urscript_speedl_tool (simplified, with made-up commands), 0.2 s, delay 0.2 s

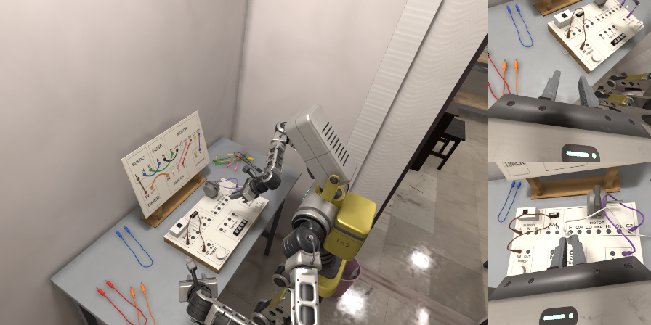R 67 943 912, -65 72 22, 31 0 95, 11. L -46 941 520, -14 66 73, 98 0 18, 36. Base. Camera 1960, 8 63 77, 99 -12 0

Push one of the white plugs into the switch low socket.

right: speedl(in_tool([-0.101, -0.062, 0.112, 0.00, 0.00, 0.00]), a=5)
right: rq_move(255)
left: speedl(in_tool([0.000, 0.000, 0.000, 0.00, 0.00, 0.00]), a=5)
left: rq_move(172)
set_base([0.000, 0.000, 0.00])
